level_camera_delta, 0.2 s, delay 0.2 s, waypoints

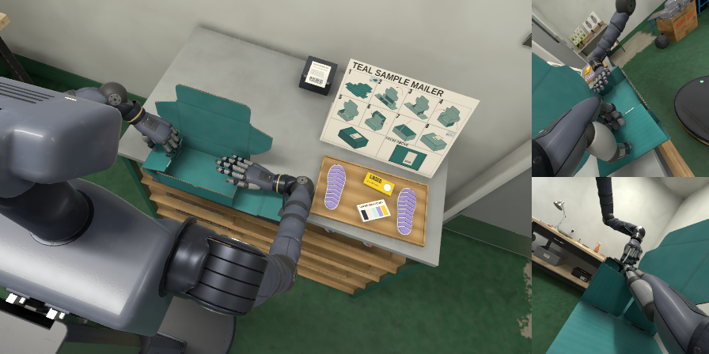R 1 1021 495, -62 77 11, -72 -62 30, 27, tips 48 106 74, 27 144 97, 4 153 102, -18 145 98, -41 124 84. L -235 942 567, 4 100 -1, -95 4 32, 29, tips 15 -23 125, 21 -65 124, 4 -67 124, -13 -72 122, -28 -74 109. Base. Camera 1856, 8 88 46, 100 -10 0

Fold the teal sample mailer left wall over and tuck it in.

R499511500495500501502t503498502i500500500m500500500r500500500l499502494 L497520504502500505512t500501500i500485504m500490503r501501499l500501501 B500500500
